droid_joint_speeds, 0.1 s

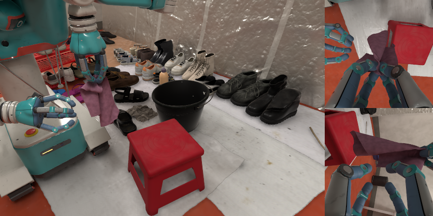R joints 28 23 -47 114 18 -20 42, 418 51 409, 49 85 -18, 68 -24 69, 36, tips 0 -25 123, 25 0 123, 0 25 123, -25 0 123. L joints 89 53 -58 124 81 -98 34, 443 135 499, 0 -1 -100, -59 81 0, 0, tips 0 7 125, 10 0 124, 0 -7 122, -9 0 125. Torso joints 23. Camera 942 -55 740, -63 54 -56, 66 75 -2

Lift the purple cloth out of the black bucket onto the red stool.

[0.00, 0.00, 0.00, 0.00, 0.00, 0.00, 0.00, 0.71, 0.000, 0.000, 0.000, 0.000, 0.000, 0.000, 0.000, 0.000, 0.000, 0.000, 0.000, 0.000, 0.00, 0.00, 0.00, 0.00, 0.00, 0.00, 0.00, 1.00, 0.000, 0.000, 0.000, 0.000, 0.000, 0.000, 0.000, 0.000, 0.000, 0.000, 0.000, 0.000, 0.000]
